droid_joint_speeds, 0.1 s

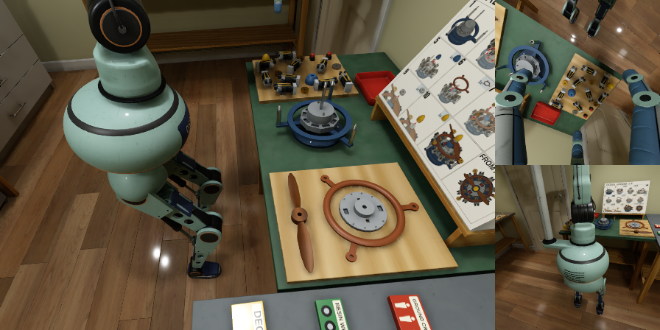R joints -19 -6 117 -3 61 -70, 328 109 1101, 0 0 -100, 0 100 0, 142, tips 0 -82 147, 71 41 147, -71 41 147. Torso joints 269. Base. Camera 215 -673 1342, 2 67 -74, 100 -7 -4

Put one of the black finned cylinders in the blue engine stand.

[0.01, 0.00, 0.00, 0.01, 0.00, -0.01, 0.00, 0.000, 0.000, 0.000, 0.000, 0.000, 0.000, 0.000, 0.000, 0.000, 0.000, 0.022, 0.133, 0.01]
